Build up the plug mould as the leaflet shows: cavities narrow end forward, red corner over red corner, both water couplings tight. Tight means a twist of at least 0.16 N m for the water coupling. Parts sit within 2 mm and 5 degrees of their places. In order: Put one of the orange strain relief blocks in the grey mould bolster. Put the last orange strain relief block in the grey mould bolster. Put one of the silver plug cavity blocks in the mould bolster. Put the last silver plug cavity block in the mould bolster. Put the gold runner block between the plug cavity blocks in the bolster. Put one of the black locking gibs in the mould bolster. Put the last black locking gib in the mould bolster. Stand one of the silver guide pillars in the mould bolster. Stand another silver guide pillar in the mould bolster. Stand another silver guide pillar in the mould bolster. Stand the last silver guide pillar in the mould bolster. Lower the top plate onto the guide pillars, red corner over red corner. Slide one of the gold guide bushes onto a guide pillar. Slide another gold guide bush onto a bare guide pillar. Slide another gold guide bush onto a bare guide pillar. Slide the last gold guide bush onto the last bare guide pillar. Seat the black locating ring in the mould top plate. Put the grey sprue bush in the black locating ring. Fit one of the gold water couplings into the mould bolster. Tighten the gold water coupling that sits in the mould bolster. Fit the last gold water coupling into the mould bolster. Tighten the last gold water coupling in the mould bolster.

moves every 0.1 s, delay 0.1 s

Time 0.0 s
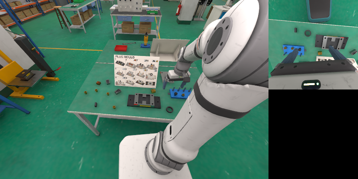C550 R564624358500600500400500492110e540518282

hold
R500497500
R500490500e500491500
R500482500e500482500
R500476500e500477499
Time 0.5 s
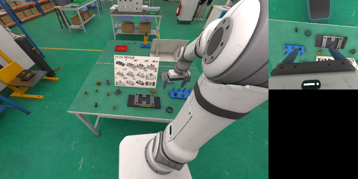C550 R564624358500600500400500492110e539520282

R500475500e499478498
R500476500e500479499
R500482500e501479502
R500490500e501484503
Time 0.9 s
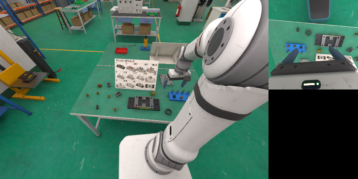C550 R564623358500600500400500492110e539519281

hold
hold
hold
hold
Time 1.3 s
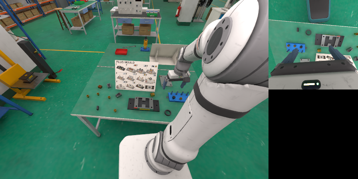C550 R564624358500600500400500492110e540518282

hold
R500500500 B499500505
B498500517
B496500534
B493500551
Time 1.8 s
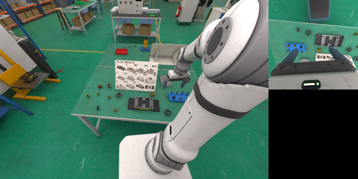C550 R564624358500600500400500492110e539518282

R499500500 B491500568
B490500584
R499500500 B490501597
R498500501 B490500607
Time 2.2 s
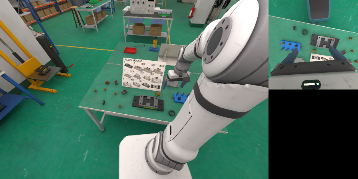C550 R564624358500600500400500492110e539518282

B488499612
B490502611
R499500501500499500500 B492504607
B490500597
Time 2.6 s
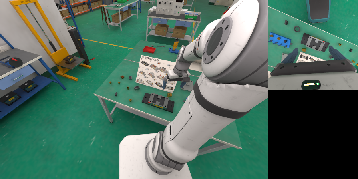C550 R563624359499600500400499492110e538519283

B490500588
R503499496 B494504570
R496501503 B496504554
B496502534
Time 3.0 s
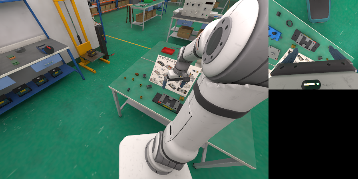C550 R563624359500600500400500491110e539518283

R506499497
R500500500500501500500
R499500502
hold
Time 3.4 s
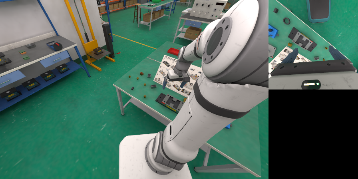C550 R564624358500600500400500492110e540518282

hold
R499500499
hold
hold
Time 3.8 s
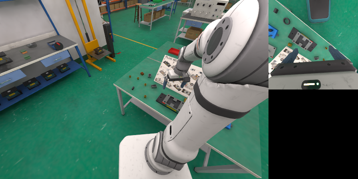C550 R564624358500600500400500492110e540518282

hold
hold
B501500499
B505500492
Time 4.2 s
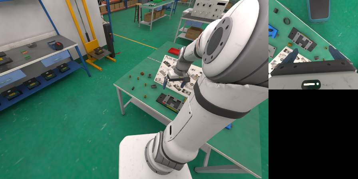C550 R564624358500600500400500492110e540518282

B513500481
B521499465
R501501502 B528498445
B535497427
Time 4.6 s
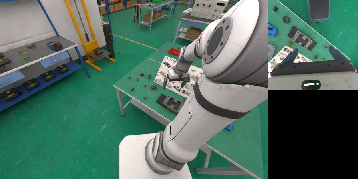C550 R564624358500600500400500492110e540518282

B542495413
R501500501 B547494400
B550494394
R500500499 B552492387
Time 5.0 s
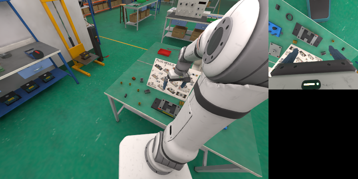C550 R565625358500600500400500492110e539518282

B554488388
B553488395
B548490402
B548486419
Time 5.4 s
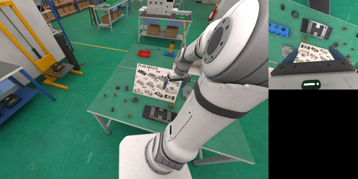C550 R564625357499600499400499492110e538519280

B545482443
B534487456
R495497495 B525486468
B517482489
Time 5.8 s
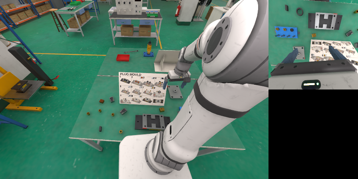C550 R564625358499600499400499492110e539519281

R502501503 B508482497
R500500500
hold
hold
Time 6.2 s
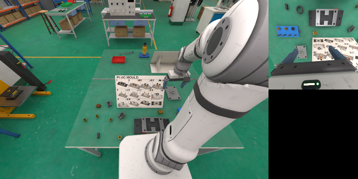C550 R564624358500600499400500492110e540518282

hold
hold
hold
hold
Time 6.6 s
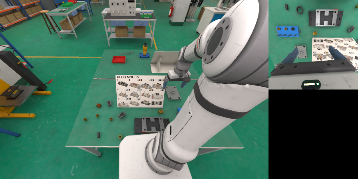C550 R564624358500600500400500492110e540518282

hold
hold
hold
R495500505500500500460 B500500500
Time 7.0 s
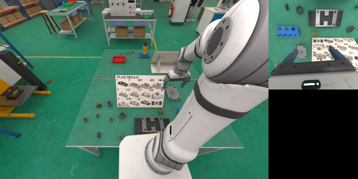C550 R564624358500600500400500492110e540518282

R488501512500499500460
R478502524500498500460
R469503532500495500460
R463503537500492500460
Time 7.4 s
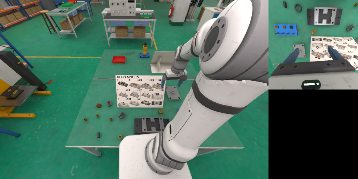C550 R560625363500600500400500491098e540519285

R460504540500489500463
R460504541501487500500
R460504541501486501500
R460505541500485501500
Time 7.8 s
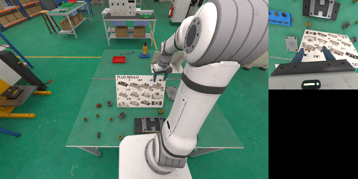C550 R544626379501600499403501476062e538522299

R460506542500485501500
R460507542501485500500
R460507540501486500500
R460509540501486500500
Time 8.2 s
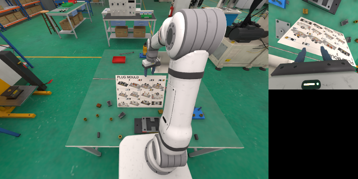C550 R527629396500600499410500456052e533528314

R461512540501486501500
R462515540500485501500
R463518539500485501500
R464524537501485500500
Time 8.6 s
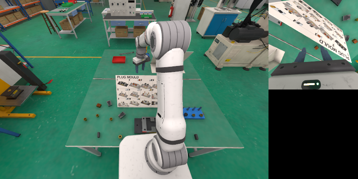C550 R511633413500600499421500439052e526537329

R467531534501486500500
R472539528501486500500
R478546523501486501500
R484551517501485501500
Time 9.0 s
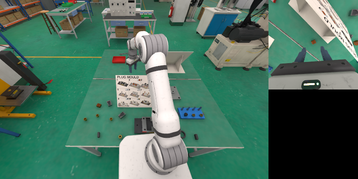C550 R497646427501600499435500424052e518552343

R489554513500485500500
R492556509500486500500
R494556506501487500500
R496554504501489501500
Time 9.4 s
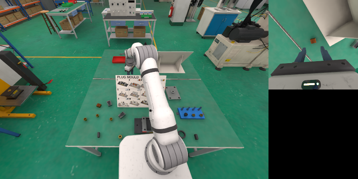C550 R492668433501600499453499412052e513566353

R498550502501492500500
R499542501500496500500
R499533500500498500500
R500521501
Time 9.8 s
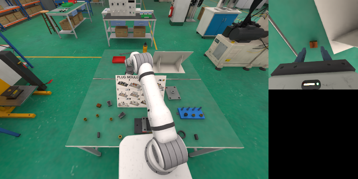C550 R490689434500600499464500407052e511578359

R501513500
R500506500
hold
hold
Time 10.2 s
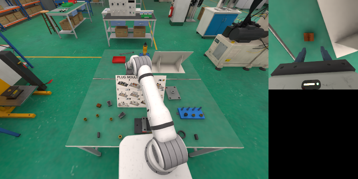C550 R490696434500600500464500407052e511583361

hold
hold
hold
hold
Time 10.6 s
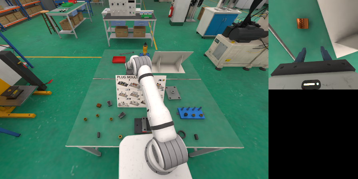C550 R490696434500600500464500407052e511583361

R506497499
R514495499500502500500
R525493498501504500500
R531493498501505500500
R531497498500504500500
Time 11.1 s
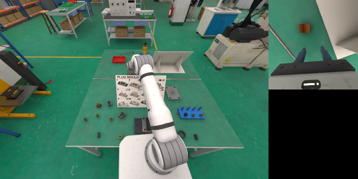C550 R495694433500600500462500408052e514580361

R526502498499503500500
R516506499500502500500
R507506499
R502504500
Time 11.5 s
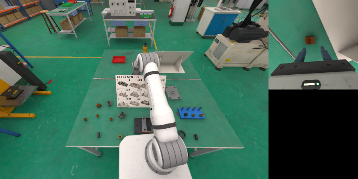C550 R506694433500600500457500410052e519578361

hold
hold
hold
hold
hold
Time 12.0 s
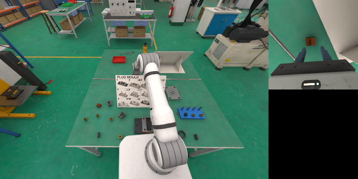C550 R507696433500600500457500410052e520578361

hold
R504498499
R509496498499501500500
R514496498
R516498498500501500500
R512502499500501500500
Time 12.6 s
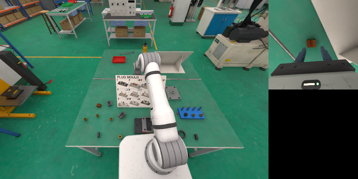C550 R510694432500600500456500410052e522577361

R506504499
R501504500
hold
hold
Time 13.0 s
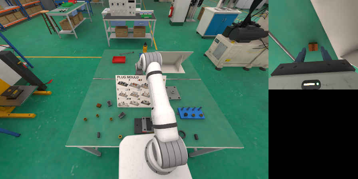C550 R513696432500600500455500410052e523577361

hold
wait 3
R500505499
R500510499
R500512500
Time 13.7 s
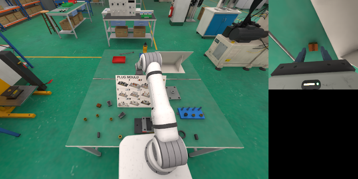C550 R513696432500600500455500410052e523578362

R500509501
R500506500
hold
hold
